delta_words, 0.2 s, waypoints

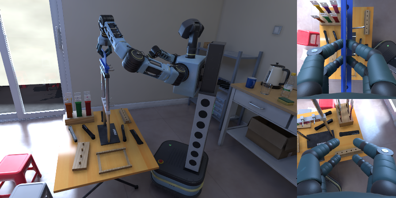R -78 379 1456, -71 70 -10, -14 0 99, 23, tips 18 -20 131, 19 20 131, -19 19 131, -19 -19 131. L -275 220 1176, -18 91 38, 94 4 35, 0, tips 19 4 130, 19 -9 130, -19 -9 130, -19 5 130. Base. Camera 1303, 3 40 91, 100 -6 0

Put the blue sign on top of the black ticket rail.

R right 0 open 1i500500500m500500500r500501499 L down 12 near 1 tipaway 0t500478486i500535475m500534476r500471480 B500500500
